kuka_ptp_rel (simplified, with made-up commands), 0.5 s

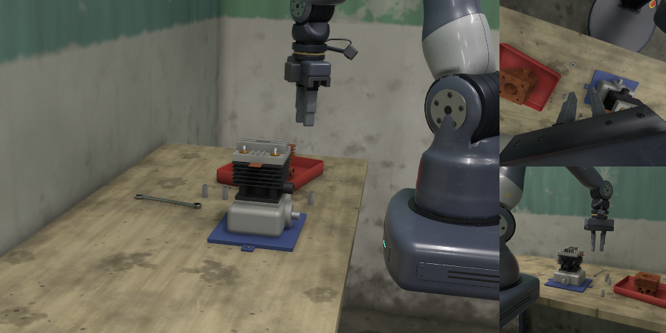R joints 41 23 101 1 56 -74, 349 -247 957, 1 0 -100, -54 84 0, 26. Torso joints 490. Base. Camera 203 1101 1238, 18 -94 -27, -98 -20 3

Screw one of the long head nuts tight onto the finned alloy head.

PTP_REL {A1 5.28, A2 12.77, A3 1.27, A4 0.13, A5 -13.81, A6 -24.93}
